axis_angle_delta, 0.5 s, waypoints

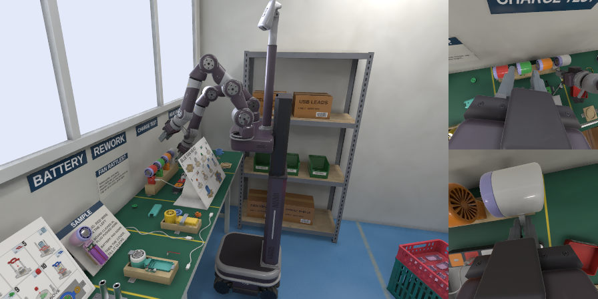R 511 -18 90, 43 -1 -90, 1 -100 1, 11. L 494 223 318, 67 -25 -69, -35 -94 0, 36. Base. Camera -113 1504 744, 19 -92 -33, -98 -21 2

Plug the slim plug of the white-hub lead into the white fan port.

right position: 1.1 0.1 0.1; rotation: 0.98 0.12 0.13 0.8; gripper: 0.0
left position: 0.0 0.0 0.0; rotation: -0.63 0.78 -0.04 0.1
base: 0.0 0.0 0.0
